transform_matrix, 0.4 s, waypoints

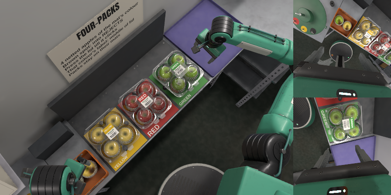R 372 -584 249, 12 -5 -99, 91 -39 13, 80. L 575 73 406, 0 0 -100, 0 -100 0, 110. Base. Camera 380 -12 1193, 13 -29 -95, -92 -40 0
right matrix: 0.389 0.913 0.124 0.372 0.921 -0.386 -0.049 -0.584 0.004 0.133 -0.991 0.249; gripper: 0.080
left matrix: 1.000 0.000 -0.002 0.575 0.000 -1.000 0.002 0.073 -0.002 -0.002 -1.000 0.406; gripper: 0.110
base: 0.000 0.000 0.000

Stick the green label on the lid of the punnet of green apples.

right matrix: 0.389 0.913 0.124 0.372 0.921 -0.386 -0.048 -0.581 0.004 0.133 -0.991 0.249
left matrix: 1.000 0.000 -0.002 0.576 0.000 -1.000 0.002 0.073 -0.002 -0.002 -1.000 0.406
